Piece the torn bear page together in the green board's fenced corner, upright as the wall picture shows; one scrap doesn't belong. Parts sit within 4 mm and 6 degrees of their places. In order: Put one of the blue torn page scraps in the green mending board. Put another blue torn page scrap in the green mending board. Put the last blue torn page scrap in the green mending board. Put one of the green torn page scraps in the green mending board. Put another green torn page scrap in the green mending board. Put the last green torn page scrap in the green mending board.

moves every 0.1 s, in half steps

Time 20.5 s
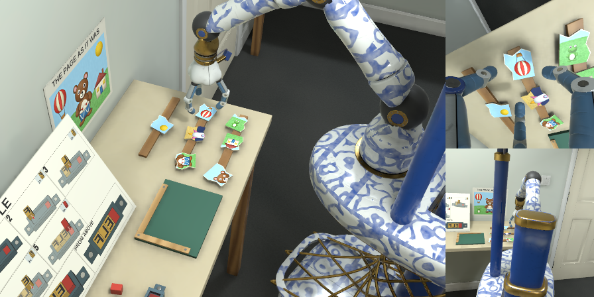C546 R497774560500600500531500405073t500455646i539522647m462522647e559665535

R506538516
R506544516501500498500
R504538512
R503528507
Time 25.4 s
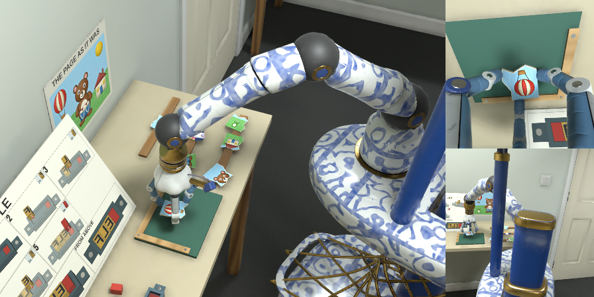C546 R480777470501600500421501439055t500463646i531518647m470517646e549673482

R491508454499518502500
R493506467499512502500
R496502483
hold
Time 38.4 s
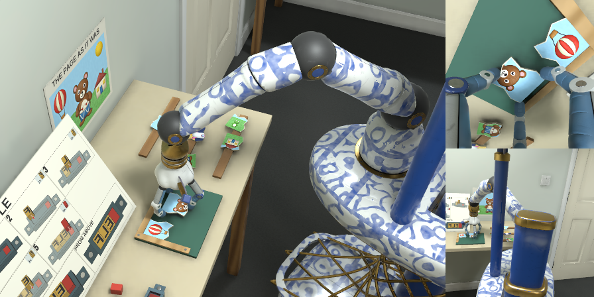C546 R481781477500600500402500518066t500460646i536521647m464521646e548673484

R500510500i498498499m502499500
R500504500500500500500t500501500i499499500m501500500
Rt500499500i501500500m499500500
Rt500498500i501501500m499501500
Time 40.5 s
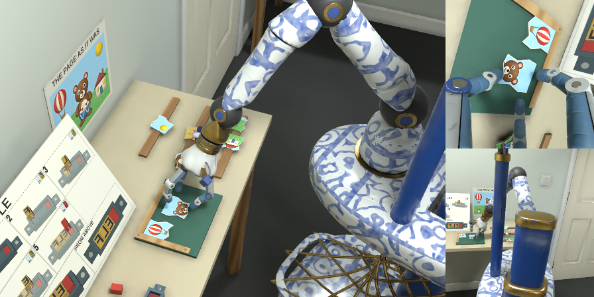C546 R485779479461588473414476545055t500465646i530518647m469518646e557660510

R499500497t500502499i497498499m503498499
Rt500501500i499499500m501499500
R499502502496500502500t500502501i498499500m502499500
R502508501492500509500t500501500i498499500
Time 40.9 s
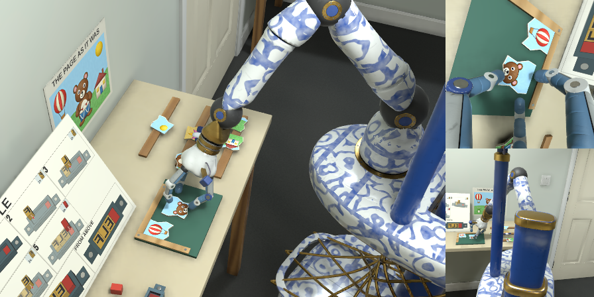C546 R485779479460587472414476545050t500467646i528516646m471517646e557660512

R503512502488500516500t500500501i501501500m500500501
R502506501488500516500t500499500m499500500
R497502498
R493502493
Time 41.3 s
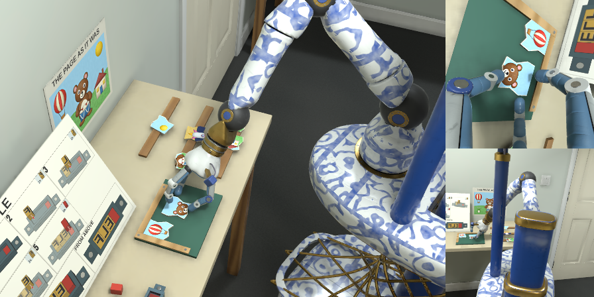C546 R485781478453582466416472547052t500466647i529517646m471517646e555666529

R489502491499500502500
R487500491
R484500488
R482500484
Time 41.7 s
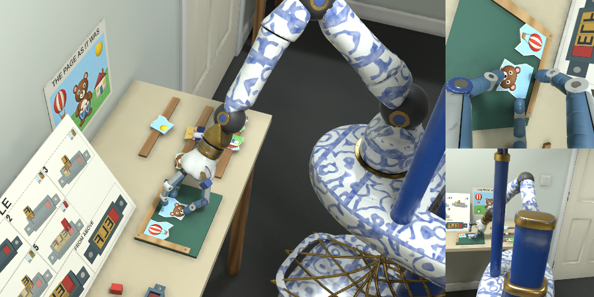C546 R481781476453581466417471547052t500466646i530517646m470517646e554667527

R480500483500498500500
R481500485
R484500488
R489500491
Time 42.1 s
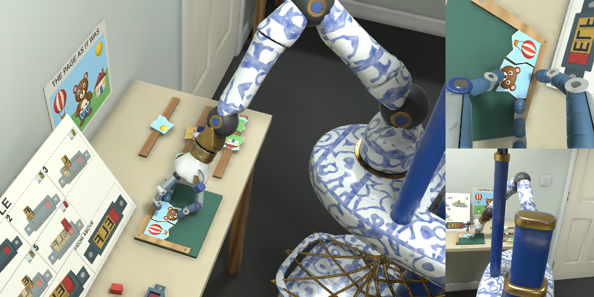C546 R478781473453582466416471546052t500466646i530517646m470517646e552668523

R492500495
R495500497
hold
hold
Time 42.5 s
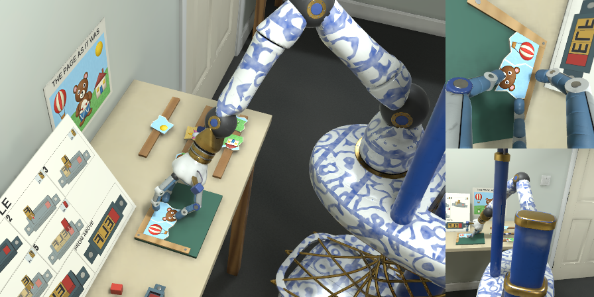C546 R477781473453582466416471546052t500466646i530517646m470517646e551668521

R503488507
R504476517502498501500t500496501i503502501m498503501
R505464529505494503500t500492500i507504500m494505500
R506460539510486506500m494504500
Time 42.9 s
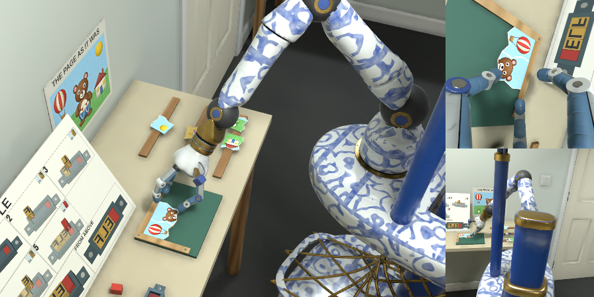C546 R478777476453582466416470544058t500462647i532519647m468519647e554664522

R501462562516472512500
R494468587521462516500
R486482603524456518500
R481492607527454517500
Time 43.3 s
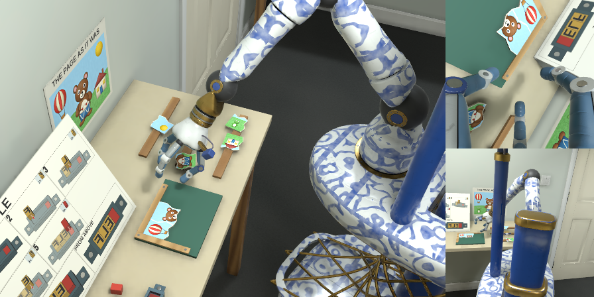C546 R476770495453581466412454513068t500458646i536521646m464521646e561662531

R480498609531454515500
R480498609533454512500e504512531
R481500597533456500500e488508497
R481500585536460488500e473508471
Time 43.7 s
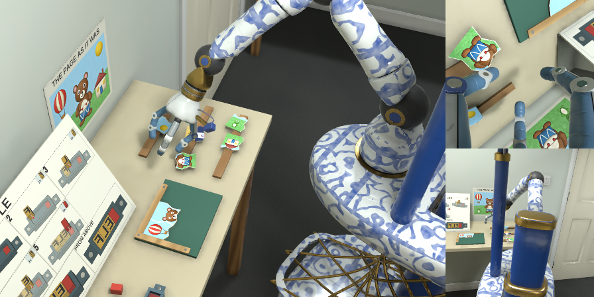C546 R473770516460587470416453473068t500458646i537521646m464521646e561664538

R481500578539462480500e465516466
R483500579538462477500
R484506577535462475500
R484512573532462476500
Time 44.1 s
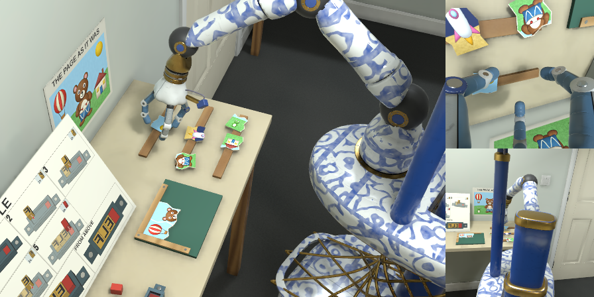C546 R470771533482597485423477440068t500458646i537521646m464521646e553670534

R487518565528464478500
R488520556523470479500
R491518544519480481500
R493516529514490485500
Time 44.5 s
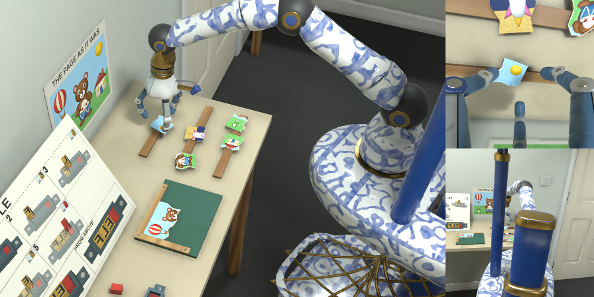C546 R468775545498600498434497424068t500458646i537521646m464521646e545681533

R496510514
R498504503
hold
hold
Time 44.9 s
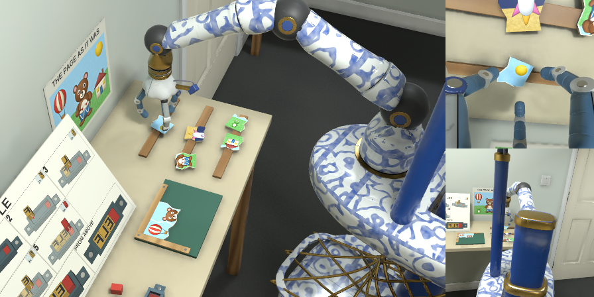C546 R468776546500600500435500424068t500458646i537521646m464521646e543684532

R501506498t500499500m499500500
R503514499
R503526499501500498500
R503532499
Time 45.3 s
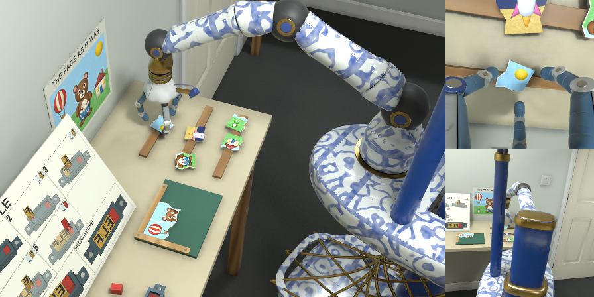C546 R469780546501600500435501424069t500457646i537521646m463521646e542685532

R501530498
R503524499
R500516500
R500510500
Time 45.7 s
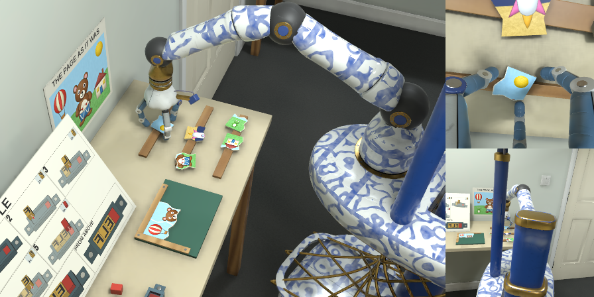C546 R469784546501600500435501424069t500457646i537521646m463521646e541688532

hold
R500500500
hold
Rt500505500i496497500m504498500
hold
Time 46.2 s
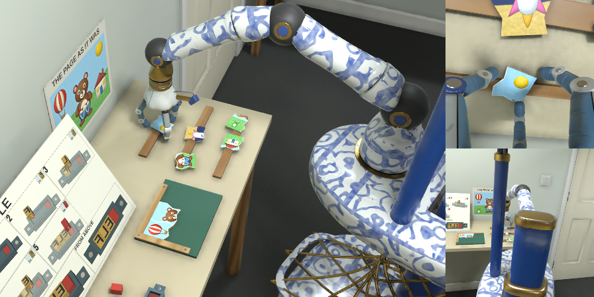C546 R469785546501600501435501424069t500457646i537521646m463521646e541688532

Rt500505500m504498500
Rt500505500i496498500m504498500
Rt500505500i496498500m504498500
Rt500505500i496498500m504498500
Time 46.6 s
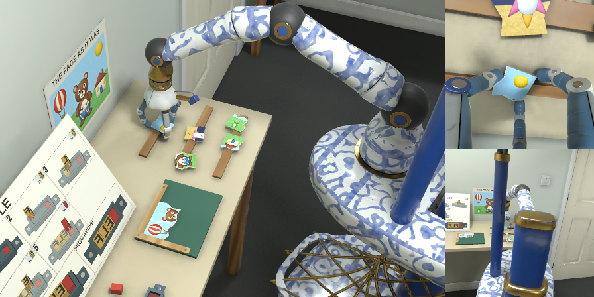C546 R469785546501600501435501424056t500464647i531518647m468518647e541688532

Rt500501500i499500500m501500500
Rt500502499i497498499m503498499
R500498500
R500492500
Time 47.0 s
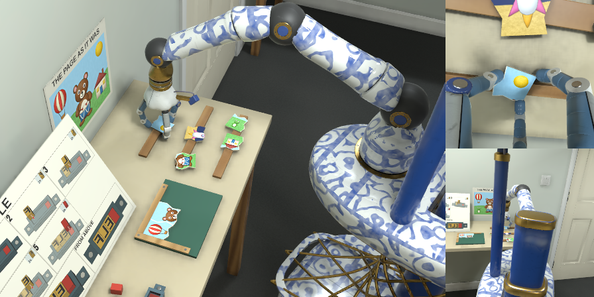C546 R469785546501600501435501424055t500465646i531518646m469518646e541688532

R500484500
R500476500i498499500
R500472500
R500470500
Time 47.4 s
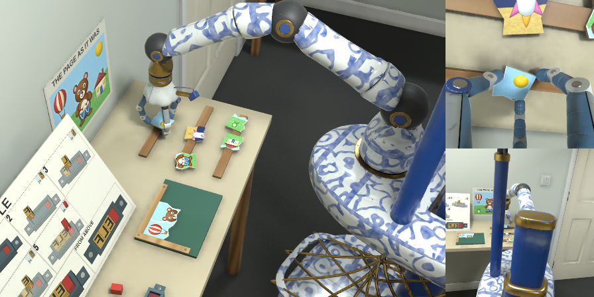C546 R469780546500600501435501424055t500465646i531518647m469518646e542686532

R500476500
hold
R500496500
hold
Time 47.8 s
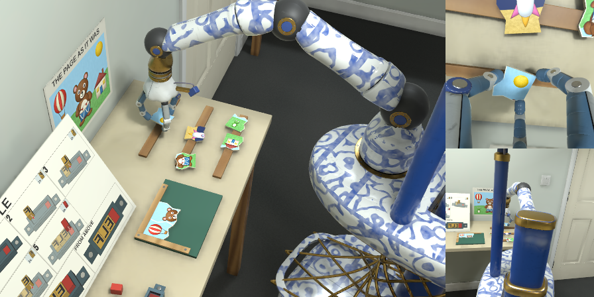C546 R469777546501600501435501424055t500465646i531518647m469518646e543684532

hold
R505498489498516499500
R507496474498538499500
R511494457500560500500
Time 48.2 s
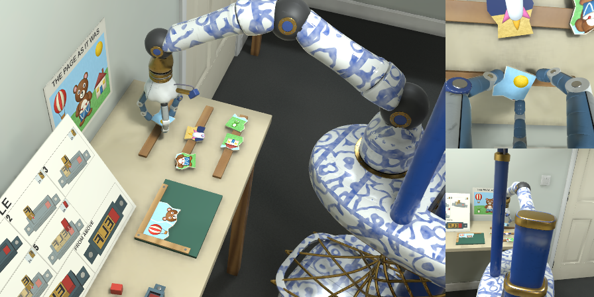C546 R469777544501600500426501433055t500465646i531518647m469518646e543683530

R514492445500576500500
R519492434500592500500
R521492426500604500500
R522494421498608499500
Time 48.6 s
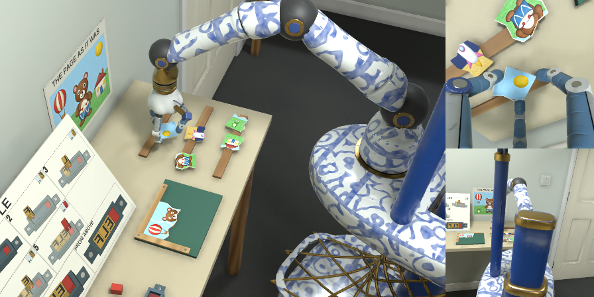C546 R473775530500600501400500491055t500465646i531518647m469518646e545676520

R521496423498610499500
R521498423498610499500
R520500420498610499500
R522502421498610499500
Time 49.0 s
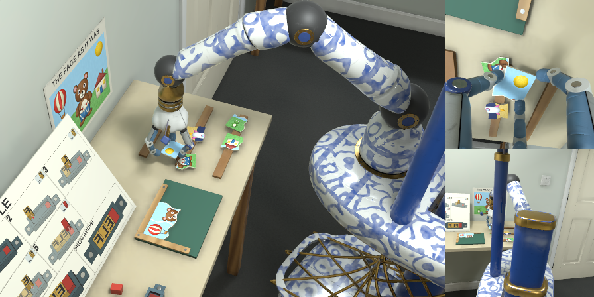C546 R477775514500600500423500564055t500465646i531518647m469518646e547671506

R522506421498610499500
R521506423498610499500
R520508425499608497500
R520510432501598498500i497499499m501498500
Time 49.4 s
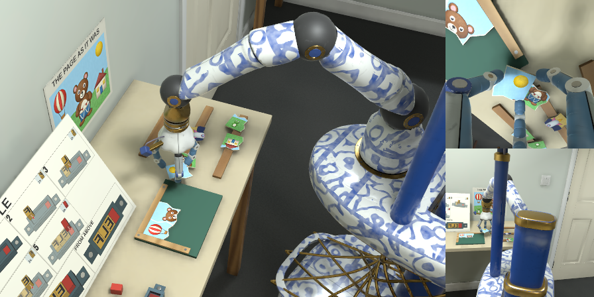C546 R481776498500600500492500600055t500465646i531518647m469518646e549669492

R516512441500584500500
R514510456500566500500
R508508469500546500500
R505504484500524500500
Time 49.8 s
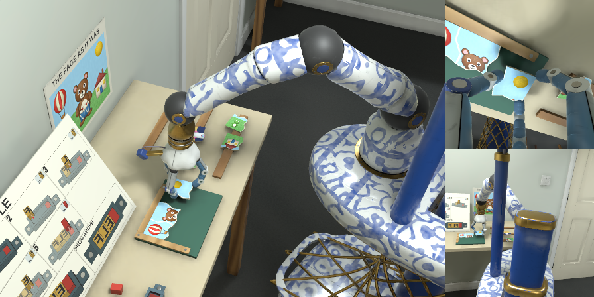C546 R484778488500600500541500591055t500465646i530518646m468518647e551670483

R503502492t500501500m503498499
R500500500500502500500
hold
hold
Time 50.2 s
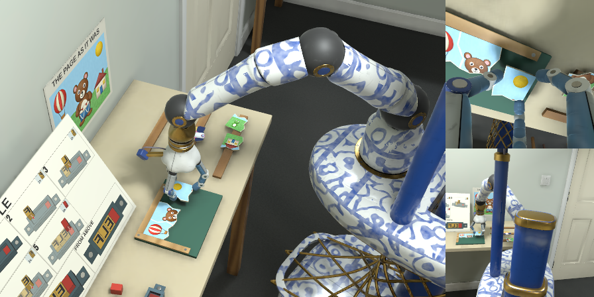C546 R484779488500600500545500589055t500464646i530518646m468518646e551670483

R502504501
R499510502
R499516502501498498500
R499518502
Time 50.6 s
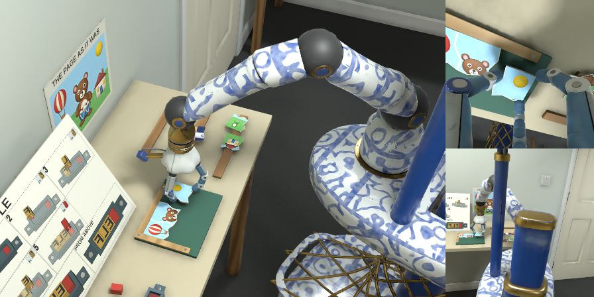C546 R484780488500600500545500590055t500464647i530518646m469517646e550671482

R499514502
R500508500i499499500m502499500
R500504500t500501500m501500500
Rt500499500i501500500m499500500
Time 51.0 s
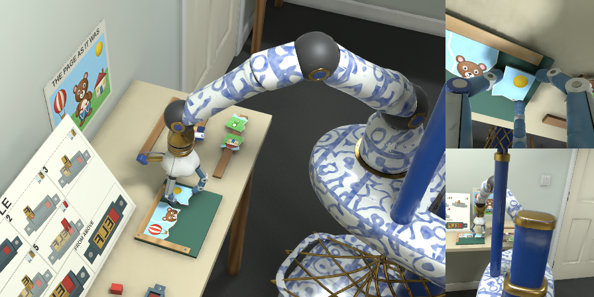C546 R484783488501600501544499590055t500464647i530518646m469518647e549672482

Rt500498500i501501500m499500500
Rt500498500i502501500m498501500
Rt500497500i502502500m497501500
Ri503502500m498502500
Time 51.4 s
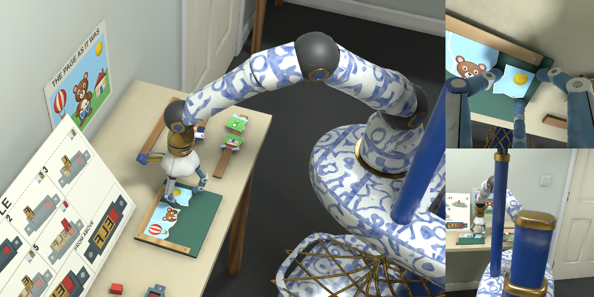C546 R484783488501600501544499590058t500462647i532518647m467518647e549672482

hold
R502498501499502502500
R502490501495512508500
R503482502486524517500t500503500i498498500m503499500
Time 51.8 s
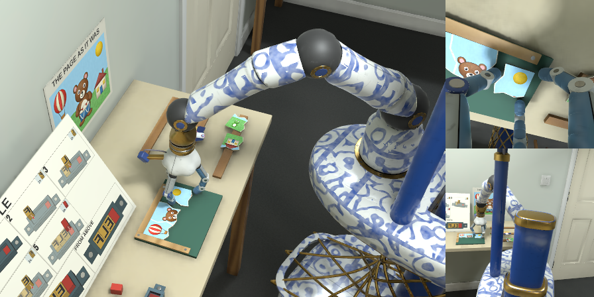C546 R484782488496600498549503587063t500460647i534520647m466520647e550671483

R506480499480534523500t500505500i496497500m504497500
R510484499477540528500t500505500m504497500
R510488499473542528500t500505500i496498500m504497500
R512492500469542525500t500502500m502499500
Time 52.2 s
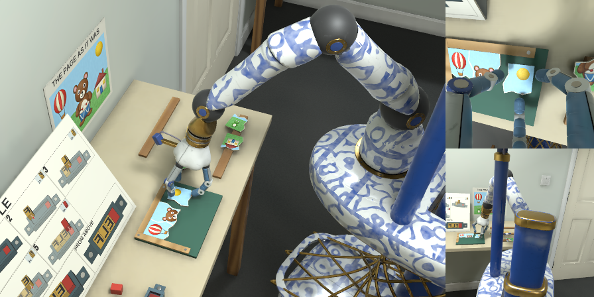C546 R485779487478597487566525571053t500466647i530517647m470517647e557662490

R511500502468542524500t500502499i497498499m503499499
R508504503470538521500t500501500i499499500m501500500e508484602
R507502504480524513500t500502499i498499499m503498499e502494578
Rt500502500i498499500e501498536
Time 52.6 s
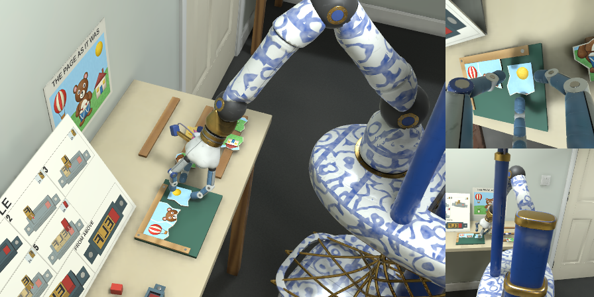C546 R486779487459588477576547545047t500468646i528516646m473516646e559658507

Rt500501500m501499500
Rt500501500i498499500m501499500
R500502500t500499501i501501501m499501501
R501512498497498505500
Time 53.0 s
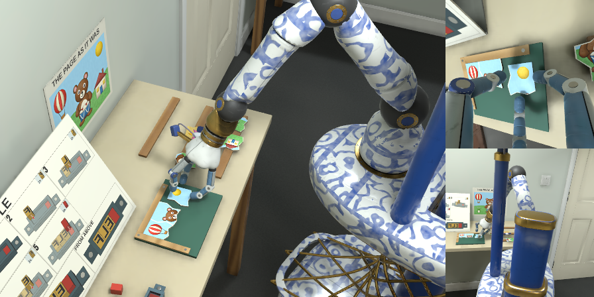C546 R486780487459588476576548545046t500469646i527515646m473515646e559658508

R506516499496496509500e490538648
R508512503496494514500e495570701
R498494503495496516500e506576675
R487490501493500515500
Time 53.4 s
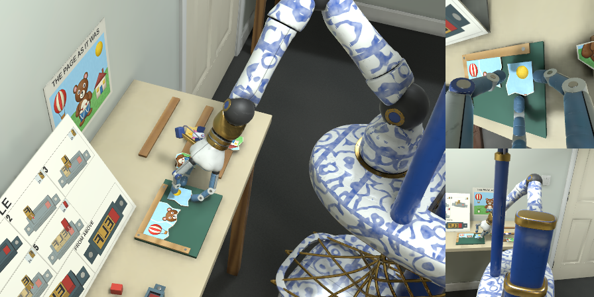C546 R487781487452583473570555546047t500468647i527516647m473515646e558668539

R489496498m499503501
R489500495496500502500m499501500
R485500493497502501500
R482500491
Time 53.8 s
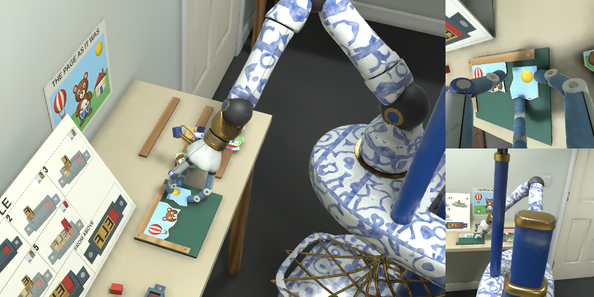C546 R484781485450582472569557544048t500468647i528516647m472516647e557672544

R480500490498502499500
R481500488498502499500
R485500493498502499500
R490500494498502499500
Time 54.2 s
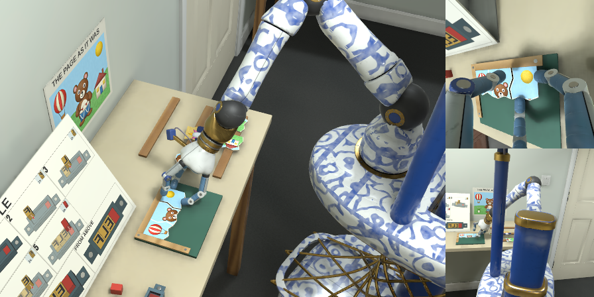C546 R481781484451582471570557542048t500468647i528516647m472516647e555673540

R493498496
Rm501499500
hold
hold
R505490508
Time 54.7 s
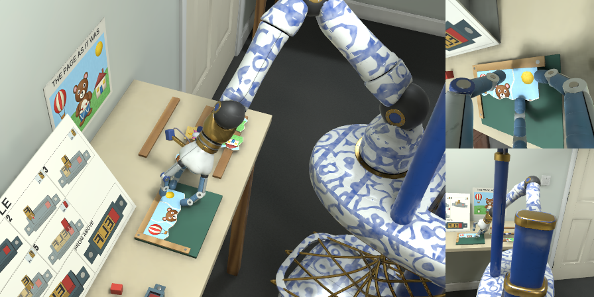C546 R480781483451582471571557542049t500468647i528516647m471517647e554672539

R512478515t500497500i502501500m500499500
R519468522502498501500t500492500i507504500m494503500
R525464531503496502500t500491500i507504500m492504500
R536462552505492503500
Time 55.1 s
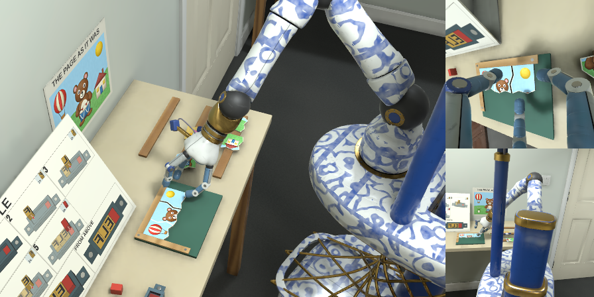C546 R484775488450582472570557543060t500461647i533519647m468518647e561665538

R547468571505488503500m497502500
R552480586507486504500
R554494597509486504500
R556502602509486504500
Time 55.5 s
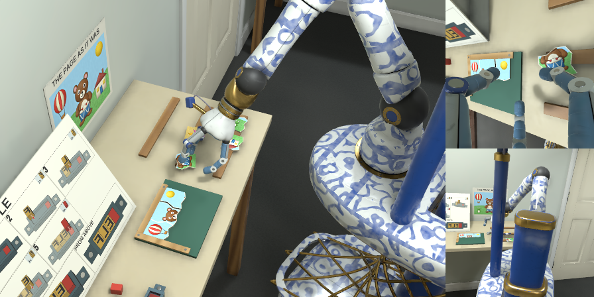C546 R494770505450582471563557552065t500459647i535521647m465520647e574656539

R557504601511486502500
R553504598514484493500
R553502596522484481500
R548500588527486470500
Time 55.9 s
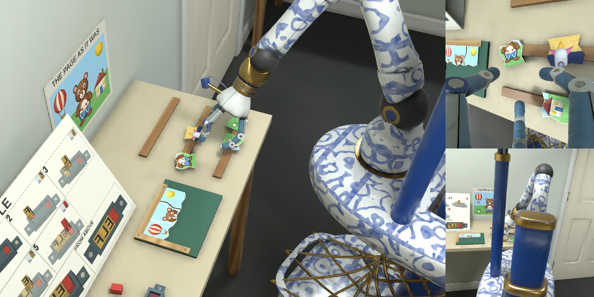C546 R505771525456586474559549564066t500459647i535521647m465520647e580650534

R545500586528488463500
R543506585529486462500
R541512581529486462500
R536518570525488464500
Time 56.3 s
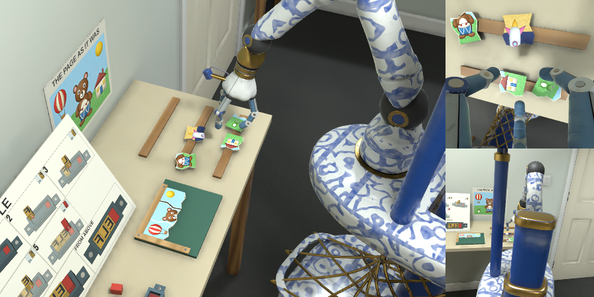C546 R514772541478597486561524575066t500459647i535521647m465520647e575650524

R529520559522490469500
R522520543517494478500
R513516528511498483500
R506508513
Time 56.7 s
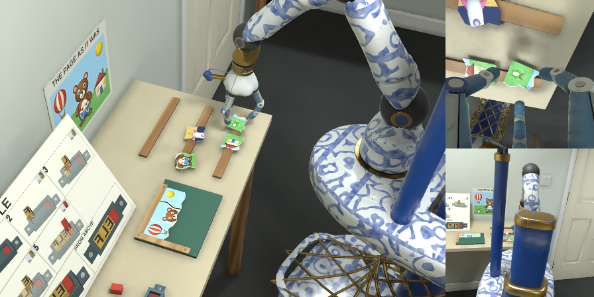C546 R521776553498600499559502581066t500459647i535521647m465520647e568653522

R501502506
hold
R500500500
hold
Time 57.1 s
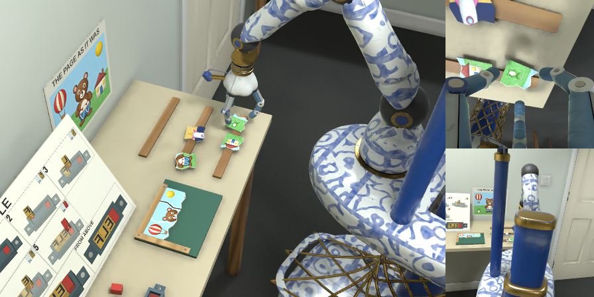C546 R521776553500600500559500581066t500459647i535521647m465520647e567654522

R501506498
R501512498
R501524498
R501532498
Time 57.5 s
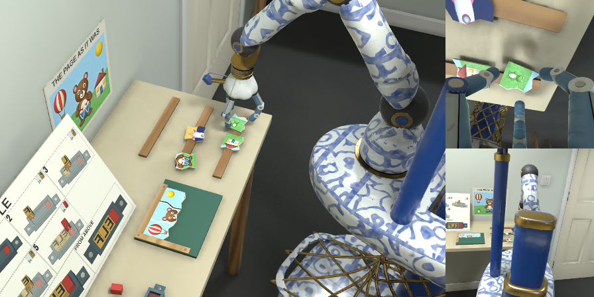C546 R522779553500600500559500581066t500459647i535521647m465520647e566655523

R501530498
R501524498
R500516500
R500510500
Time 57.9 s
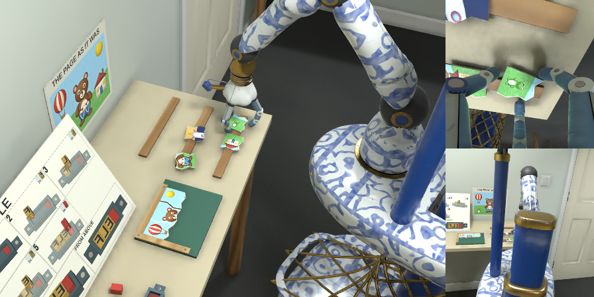C546 R522784553500600500559500581066t500459647i535521647m465520647e563657524

hold
hold
Rt500504500i497498500m503499500
Rt500506500i495497500m505498500
Rm505497500
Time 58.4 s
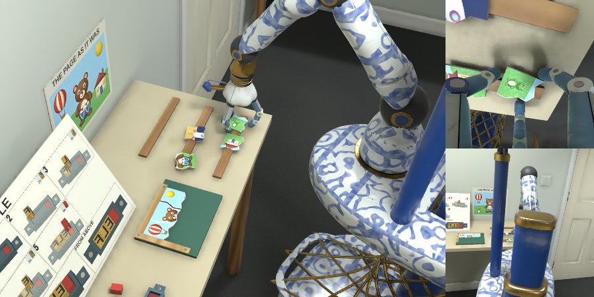C546 R522784553500600500559500581061t500462647i533519647m467519647e563658524

Rt500506500i495497500m505497500
Rt500506500i495497500m504497500
Rt500506500i495497500m505497500
Rt500506500i499500500m501500500
